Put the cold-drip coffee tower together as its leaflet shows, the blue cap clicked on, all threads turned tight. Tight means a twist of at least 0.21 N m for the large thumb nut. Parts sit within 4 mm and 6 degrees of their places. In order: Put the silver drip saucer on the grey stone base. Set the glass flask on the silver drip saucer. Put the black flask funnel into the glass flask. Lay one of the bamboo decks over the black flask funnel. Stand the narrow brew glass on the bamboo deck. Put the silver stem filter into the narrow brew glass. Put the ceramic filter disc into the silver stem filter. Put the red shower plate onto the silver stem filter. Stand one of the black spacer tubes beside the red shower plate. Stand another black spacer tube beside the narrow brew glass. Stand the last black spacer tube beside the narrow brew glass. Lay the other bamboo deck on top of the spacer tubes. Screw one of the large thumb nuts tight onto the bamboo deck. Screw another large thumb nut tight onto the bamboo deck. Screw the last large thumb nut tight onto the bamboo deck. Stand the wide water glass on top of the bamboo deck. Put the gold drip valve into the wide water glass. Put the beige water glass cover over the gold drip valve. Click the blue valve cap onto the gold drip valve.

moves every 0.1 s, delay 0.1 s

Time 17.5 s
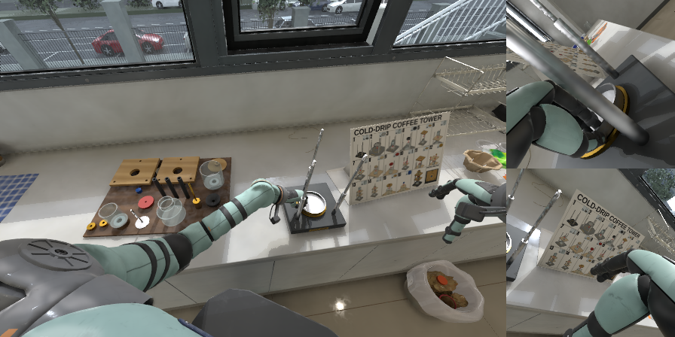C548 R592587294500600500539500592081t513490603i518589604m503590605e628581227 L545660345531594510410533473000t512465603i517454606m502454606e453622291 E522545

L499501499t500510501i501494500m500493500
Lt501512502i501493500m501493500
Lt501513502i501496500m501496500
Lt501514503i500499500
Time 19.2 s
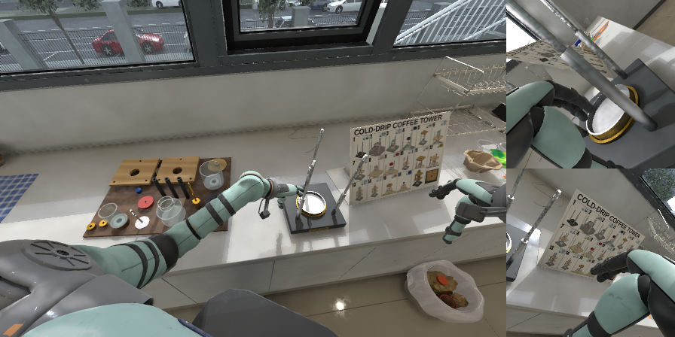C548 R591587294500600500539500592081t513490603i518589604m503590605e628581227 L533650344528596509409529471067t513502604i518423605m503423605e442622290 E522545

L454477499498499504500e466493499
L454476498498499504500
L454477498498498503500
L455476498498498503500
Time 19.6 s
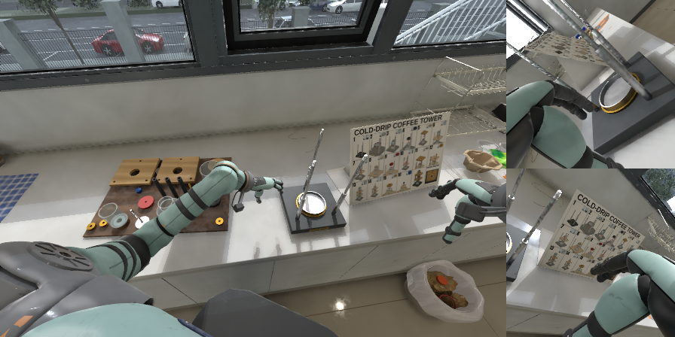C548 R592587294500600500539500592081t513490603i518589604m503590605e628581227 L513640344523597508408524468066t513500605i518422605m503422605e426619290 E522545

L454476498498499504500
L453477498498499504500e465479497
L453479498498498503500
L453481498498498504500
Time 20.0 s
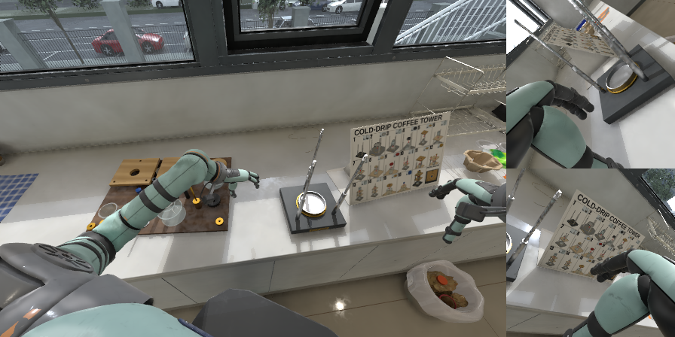C548 R592587294500600500539500592081t513490603i518589604m503590605e628581227 L493631343518598507408519465066t513500605i518422605m503422605e410611289 E522545

L452483498498498504500
L451485499498498504500e469477486
L450489499498498504500e473479483
L450492498498498504500e475479481
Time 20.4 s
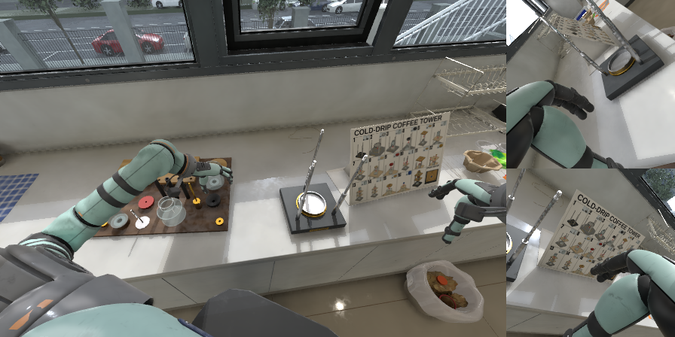C548 R592588294500600500539500592081t513490603i518589604m503590605e628581227 L472624343512599505409513461066t513500605i518422605m503422605e395601284 E522545

L450496498498498504500e478481479
L449501498498498504500e483485479
L449505498498498504500e487489479
L450508498498498504500e490492480
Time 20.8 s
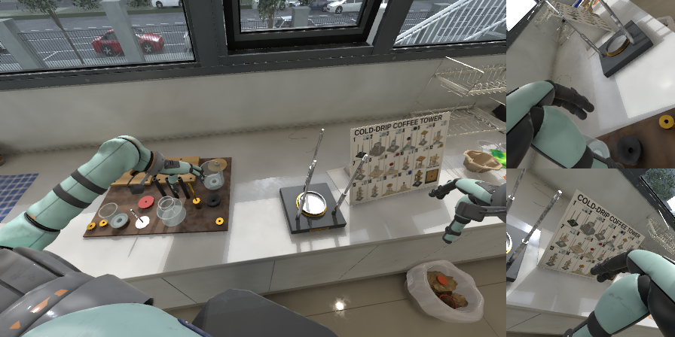C548 R592587294500600500539500592081t513490603i518589604m503590605e628581227 L450622343507600503409507458066t513500605i518422605m503422605e386593275 E522545

L454513498498498504500e494496483
L460520499499498504500
L472522499499499503500
L486519499
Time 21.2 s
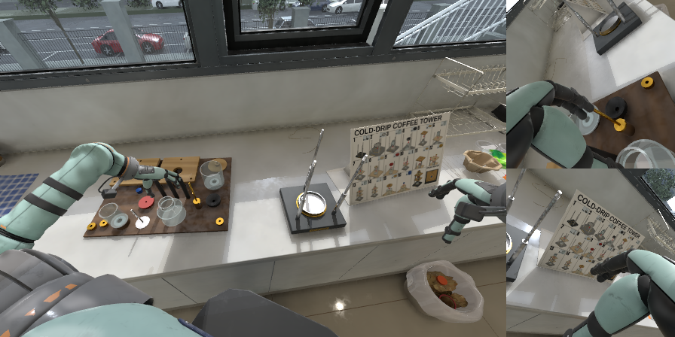C548 R592588294500600500539500592081t513490603i518589604m503590605e628581227 L430629343502600501410502456066t513500605i518422605m503422605e383592267 E522545

L495512499
L499504499
hold
hold
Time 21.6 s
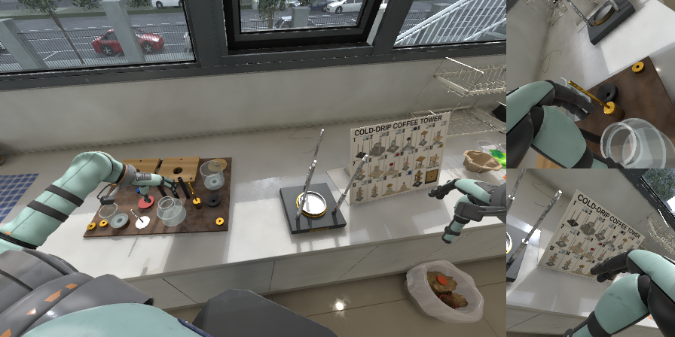C548 R592588294500600500539500592081t513490603i518589604m503590605e628581227 L426635343500600500410500456066t513500605i518422605m503422605e384594265 E522545

hold
hold
hold
L501498498
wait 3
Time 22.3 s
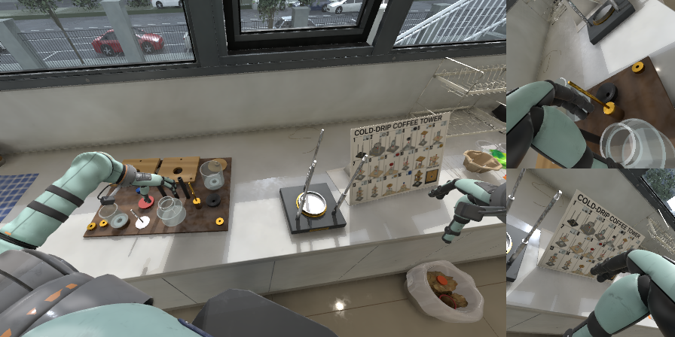C548 R592588294500600500539500592081t513490603i518589604m503590605e628581227 L426635343500600500410500456066t513500605i518422605m503422605e384594265 E522545

L500504499
L500511500
L500515500
L501516500
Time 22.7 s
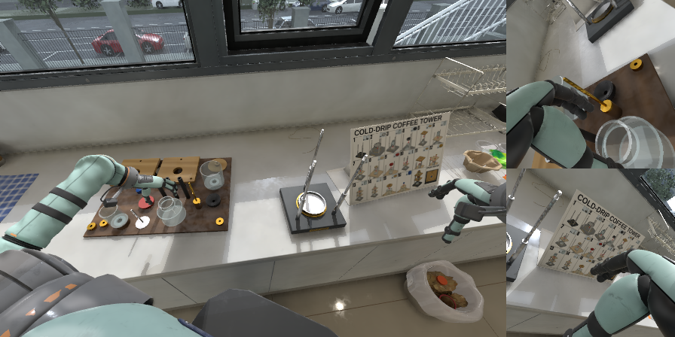C548 R592588294500600500539500592081t513490603i518589604m503590605e628581227 L426639343500600500410500456066t513500605i518422605m503422605e385596265 E522545

L501514499
L500511499
L500509499
L500507499
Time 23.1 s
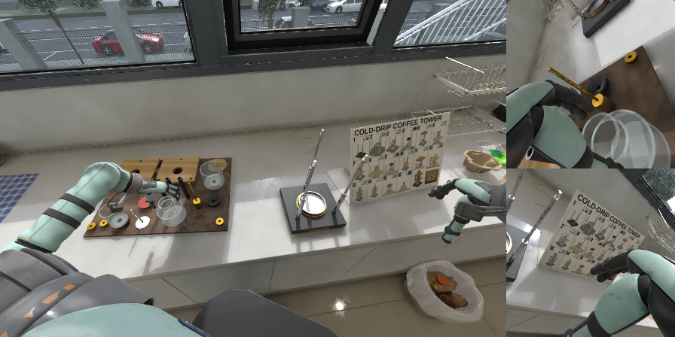C548 R592588294500600500539500592081t513490603i518589604m503590605e628581227 L426646343500600500410500456066t513500605i518422605m503422605e387599265 E522545

L500504499
hold
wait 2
Lt500496500i500505500m500505500
hold
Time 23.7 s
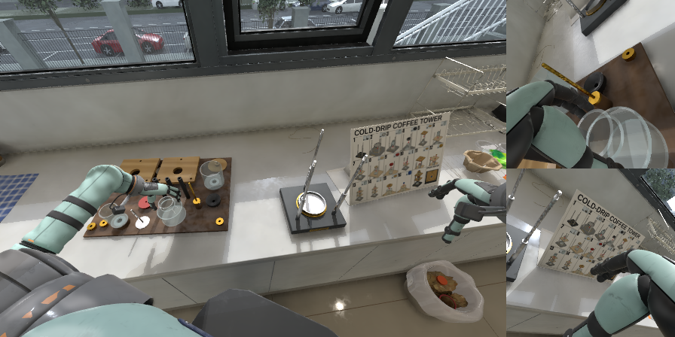C548 R592588294500600500539500592081t513490603i518589604m503590605e628581227 L426648343500600500410500456066t513500605i518422605m503422605e388600265 E522545

Lt500496500i500505500m500505500
Lt500496500i500505500m500505500
Lt500496500i500505500m500505500
Lt500496500i500505500m500505500
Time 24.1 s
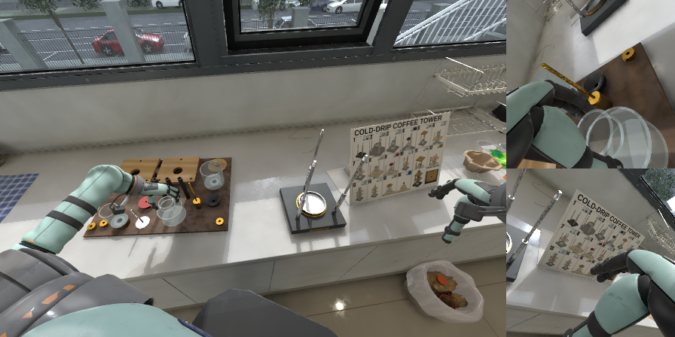C548 R592588294500600500539500592081t513490603i518589604m503590605e628581227 L426648343500600500410500456056t513496605i517427605m503427605e388600265 E522545

Lt500496500i500505500m500505500
Lt500496500i500505500m500505500
Lt500501500i500501500m500501500
Lt500490499i500505499m500502499
Lt501480498i500511499m500505499
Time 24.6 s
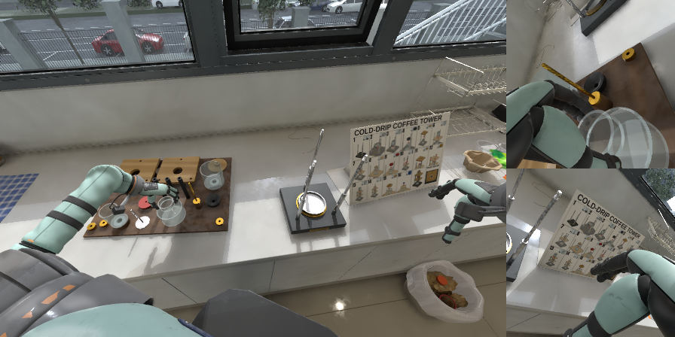C548 R592588294500600500539500592081t513490603i518589604m503590605e628581227 L426648343500600500410500456047t513492604i518433605m503433605e388600265 E522545

Lt502472495i500516497m500508498
L500498499501499500500
Lt502473495i499518497m501511498
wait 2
Lt502473494
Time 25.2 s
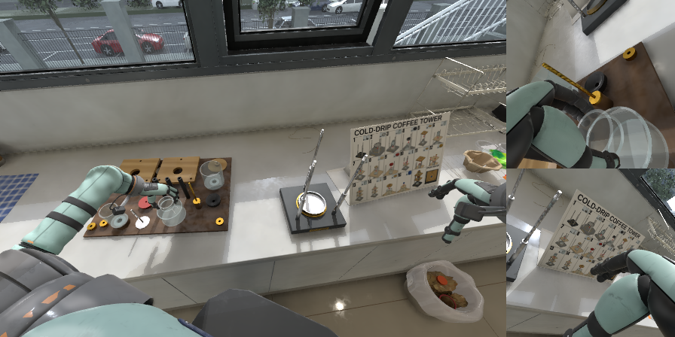C548 R592588294500600500539500592081t513490603i518589604m503590605e628581227 L426648343500600500411500455045t513491605i518433605m503433605e388601264 E522545

L500493498e500500500
L500484498e497496501
L501472499
L501460499
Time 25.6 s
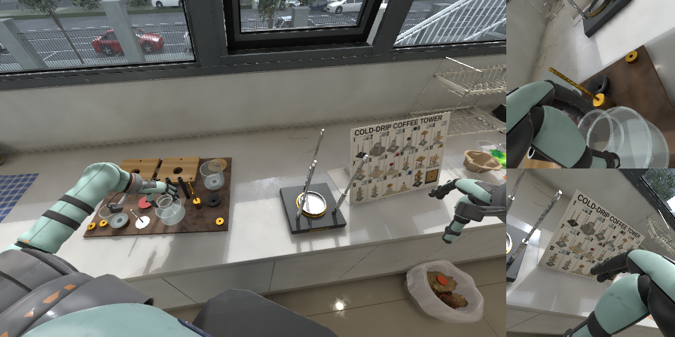C548 R592587294500600500539500592081t513490603i518589604m503590605e628581227 L426643343500600500411500455045t513490605i518433605m504433605e388600264 E522545

L500452499
L500448499
L503447500e488471511
L509448503499502500500
